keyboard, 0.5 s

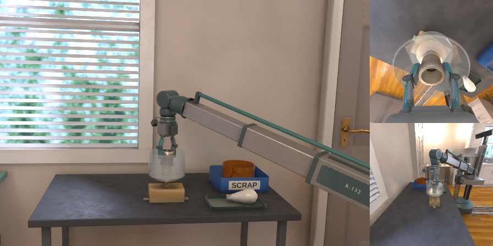R -61 376 1653, 0 100 1, 76 -1 65, 51. Base. Camera 561, 0 15 99, 100 -3 0

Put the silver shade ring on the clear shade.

> f24 x8
